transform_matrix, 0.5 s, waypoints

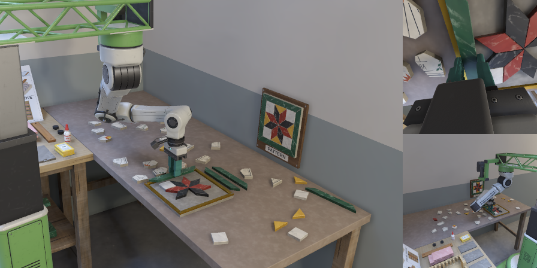R 540 -42 50, 0 1 -100, -12 -99 0, 26. Base. Camera -487 -1238 897, 64 66 -40, 73 -68 5
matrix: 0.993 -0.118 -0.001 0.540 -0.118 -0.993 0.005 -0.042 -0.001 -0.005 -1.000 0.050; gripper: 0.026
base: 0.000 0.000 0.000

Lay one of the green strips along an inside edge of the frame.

matrix: 0.994 -0.109 -0.001 0.541 -0.109 -0.994 0.005 -0.042 -0.002 -0.005 -1.000 0.042; gripper: 0.000
